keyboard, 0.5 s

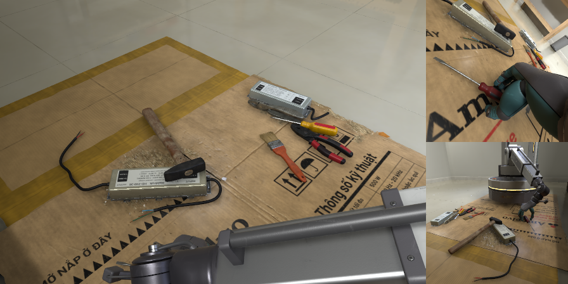R -56 633 302, 0 100 -2, 27 2 96, 50, tips 15 13 122, 21 78 123, 4 78 123, -12 80 119, -28 82 106. Camera 655, 0 68 73, 100 0 0

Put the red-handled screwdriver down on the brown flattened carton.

> r26 w1
